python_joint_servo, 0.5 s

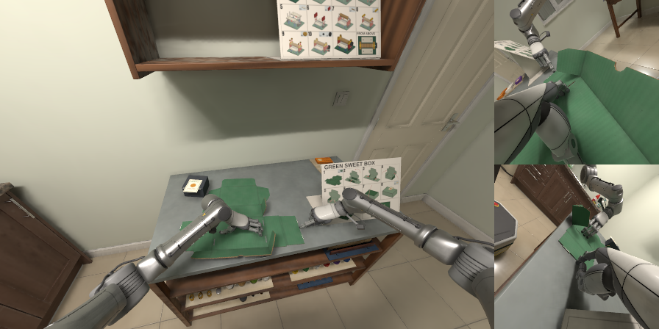R joints 32 56 -44 81 109 -55 -91, 612 -342 5, 24 12 -96, -4 99 12, 0, tips 27 86 101, 31 118 131, 5 43 70, -11 41 63. L joints 32 19 -41 91 60 -72 -43, 568 14 -6, 1 0 -100, 0 100 0, 104, tips 6 40 114, 24 -142 112, 7 -143 112, -12 -143 108. Torso joints 802. Base. Camera 140 -4 717, 81 -2 -59, -3 -100 0
right.servo_j([0.560, 0.986, -0.764, 1.422, 1.896, -0.962, -1.588])
right.gripper.move(0.000)
right.move_thumb(0.027, 0.086, 0.101)
right.move_index(0.031, 0.118, 0.131)
right.move_middle(0.005, 0.043, 0.070)
right.move_ring(-0.011, 0.041, 0.063)
left.servo_j([0.551, 0.335, -0.716, 1.593, 1.039, -1.259, -0.746])
left.gripper.move(0.104)
left.move_thumb(0.006, 0.040, 0.114)
left.move_index(0.024, -0.142, 0.112)
left.move_middle(0.007, -0.143, 0.112)
left.move_ring(-0.012, -0.143, 0.108)
torso.move(0.802)
base.move(0.000, 0.000, 0.000)

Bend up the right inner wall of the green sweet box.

right.servo_j([0.564, 0.981, -0.771, 1.435, 1.882, -0.952, -1.567])
right.move_thumb(0.028, 0.086, 0.102)
right.move_index(0.032, 0.121, 0.130)
right.move_middle(0.006, 0.043, 0.070)
left.servo_j([0.547, 0.331, -0.716, 1.567, 1.054, -1.251, -0.768])
left.move_thumb(0.007, 0.033, 0.120)
left.move_middle(0.007, -0.136, 0.117)
left.move_ring(-0.011, -0.144, 0.108)
torso.move(0.801)
